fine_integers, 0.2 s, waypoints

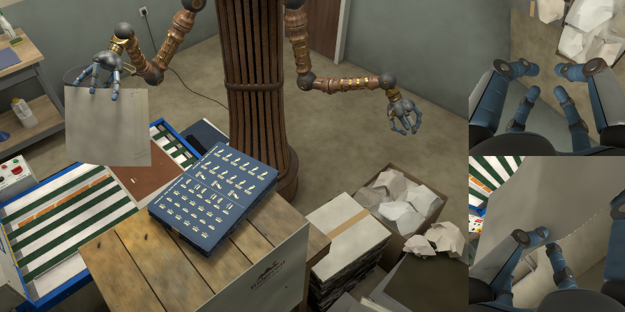R 666 -569 1436, 80 -35 -49, 44 -20 87, 0, tips 0 -10 182, 115 0 177, -1 7 183, -115 0 177. L 386 828 988, 26 50 -82, 36 -84 -40, 42, tips 0 31 179, 30 0 179, 0 -30 179, -32 0 179. Camera 1834 262 2322, -67 -16 -73, -13 99 -10
66565,-56929,143640,18101,11729,6927,0,0,-1040,18154,11535,7,17693,-87,733,18266,-11517,7,17666,38585,82782,98832,-25855,-3992,-4851,4185,0,3103,17887,3044,3,17921,2,-3042,17922,-3162,10,17927

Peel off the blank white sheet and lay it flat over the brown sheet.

64519,-59869,138476,18545,10511,6318,0,0,773,17107,11555,6,17665,19,-1926,16805,-11588,6,17683,38599,82806,98788,-25866,-3998,-4843,4211,0,3105,17865,3007,3,17918,2,-3004,17918,-3134,5,17922
